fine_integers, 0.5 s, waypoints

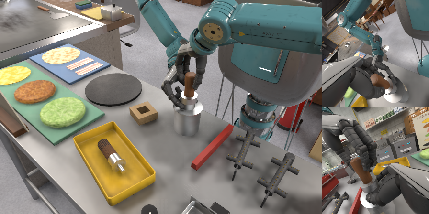R 440 -6 100, 5 90 -42, 100 -6 0, 20, tips 15 22 124, 16 71 125, 7 44 63. L 441 -1 179, 1 2 -100, 17 99 2, 37, tips 15 -21 124, 23 -73 125, 6 -73 126. Base. Camera 864 415 544, -48 -62 -62, -79 61 1
43979,-625,9976,-15721,-14884,-10037,2045,1536,2231,12410,1576,7130,12507,673,4421,6315,44140,-115,17933,2622,31266,277,3667,1513,-2099,12431,2332,-7272,12529,638,-7261,12554,0,0,0

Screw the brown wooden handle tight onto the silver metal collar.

43969,-619,10034,-15713,-14861,-10066,527,1717,4539,11806,1831,4870,11870,671,4423,6305,43912,-160,18025,-8767,30204,98,3639,1518,-2052,12461,2331,-7299,12458,636,-7321,12487,1,-1,0
